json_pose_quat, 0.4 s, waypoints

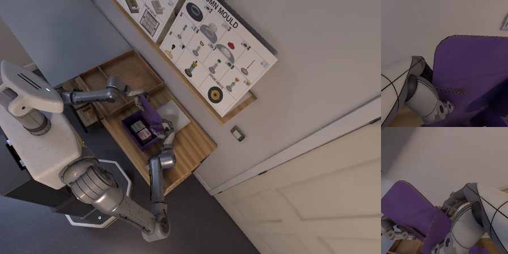R 519 -76 175, -5 96 -26, 100 6 0, 65, tips 11 6 134, 25 87 135, 7 86 135, -11 43 71. L 528 58 163, -3 -67 -74, -100 5 0, 2, tips 16 -33 133, 25 -51 135, 7 -51 133, -11 -47 60. Base. Camera 127 -466 1400, 39 20 -90, 75 -63 19
{"right": {"position": [0.519, -0.076, 0.175], "rotation": [0.442, -0.544, -0.577, -0.419], "gripper": 0.065, "thumb": [0.011, 0.006, 0.134], "index": [0.025, 0.087, 0.135], "middle": [0.007, 0.086, 0.135], "ring": [-0.011, 0.043, 0.071]}, "left": {"position": [0.528, 0.058, 0.163], "rotation": [0.261, 0.643, -0.676, 0.249], "gripper": 0.002, "thumb": [0.016, -0.033, 0.133], "index": [0.025, -0.051, 0.135], "middle": [0.007, -0.051, 0.133], "ring": [-0.011, -0.047, 0.060]}, "base": [0.000, 0.000, 0.000]}

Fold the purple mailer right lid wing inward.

{"right": {"position": [0.522, -0.074, 0.174], "rotation": [0.442, -0.545, -0.576, -0.419], "gripper": 0.045, "thumb": [0.013, 0.016, 0.134], "index": [0.025, 0.086, 0.135], "middle": [0.007, 0.087, 0.135], "ring": [-0.011, 0.043, 0.072]}, "left": {"position": [0.527, 0.056, 0.155], "rotation": [0.260, 0.643, -0.677, 0.247], "gripper": 0.000, "thumb": [0.021, -0.071, 0.116], "index": [0.019, -0.032, 0.125], "middle": [0.005, -0.036, 0.124], "ring": [-0.011, -0.047, 0.061]}}
